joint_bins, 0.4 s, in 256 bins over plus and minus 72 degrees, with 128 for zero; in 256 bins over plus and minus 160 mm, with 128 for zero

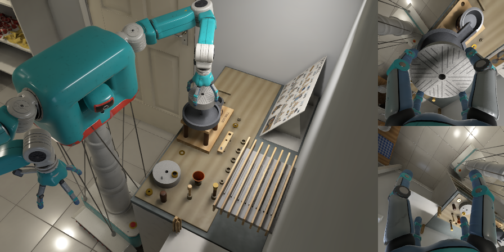R joints 66 91 -38 124 -67 104 144, 328 -360 372, 0 0 -100, 0 100 0, 126, tips 0 -73 123, 72 0 123, 0 72 123, -72 0 123. L joints 75 81 -63 122 -79 91 158, 377 313 288, 0 0 -100, -17 99 0, 113, tips 0 65 124, 61 0 124, 0 -61 124, -64 0 124. Torso joints 590. Base. Camera 952 -543 1279, -39 52 -76, 79 61 1

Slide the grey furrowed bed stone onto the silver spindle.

128 128 128 128 128 128 128 255 128 128 128 128 128 128 128 128 128 128 128 128 127 128 127 129 127 127 128 197 128 128 128 128 128 128 128 128 128 128 128 128 128 128 128 128
